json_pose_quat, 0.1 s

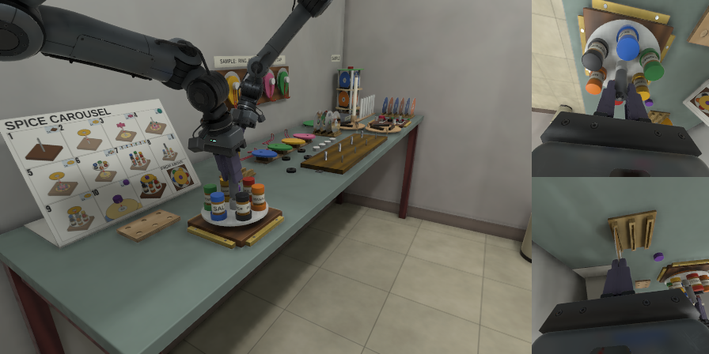R 476 -294 890, 5 50 -86, -100 -1 -6, 0. L 227 1 909, 0 -26 -97, 100 0 0, 21. Base. Camera -257 527 1164, 55 -76 -35, -81 -58 -3
{"right": {"position": [0.476, -0.294, 0.890], "rotation": [0.203, -0.692, 0.673, 0.163], "gripper": 0.000}, "left": {"position": [0.227, 0.001, 0.909], "rotation": [0.093, 0.701, 0.701, -0.091], "gripper": 0.021}, "base": [0.000, 0.000, 0.000]}

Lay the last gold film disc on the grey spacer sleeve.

{"right": {"rotation": [0.203, -0.691, 0.674, 0.163]}, "left": {"position": [0.226, 0.002, 0.902], "gripper": 0.033}}
